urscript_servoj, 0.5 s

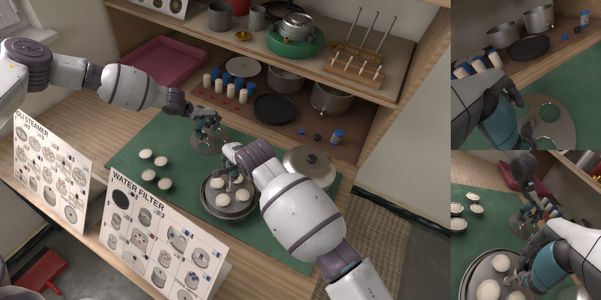R joints 87 47 -75 117 60 -59 22, 642 -47 181, 0 1 -100, 67 74 0, 12, tips 22 41 153, 34 72 154, 9 74 155. L joints 107 43 -116 84 61 -25 63, 843 195 47, -2 -24 -97, -99 11 0, 22, tips 24 -28 133, 25 -87 135, 8 -54 93. Torso joints 483. Base. Camera 201 -303 926, 53 34 -77, 58 -82 3
servoj([1.5146, 0.8277, -1.3127, 2.0437, 1.0447, -1.0227, 0.3876]) # right
rq_move(230) # right
set_thumb([0.022, 0.041, 0.153]) # right
set_index([0.034, 0.072, 0.154]) # right
set_middle([0.009, 0.074, 0.155]) # right
servoj([1.8648, 0.7467, -2.0180, 1.4637, 1.0560, -0.4391, 1.0982]) # left
rq_move(208) # left
set_thumb([0.024, -0.028, 0.133]) # left
set_index([0.025, -0.087, 0.135]) # left
set_middle([0.008, -0.054, 0.093]) # left
set_torso([0.483])
set_base([0.000, 0.000, 0.0000])

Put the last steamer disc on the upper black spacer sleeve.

servoj([1.4951, 0.8258, -1.3181, 2.0352, 1.0259, -1.0076, 0.3843]) # right
rq_move(255) # right
set_thumb([0.023, 0.051, 0.150]) # right
set_index([0.033, 0.068, 0.153]) # right
set_middle([0.009, 0.069, 0.152]) # right
rq_move(207) # left
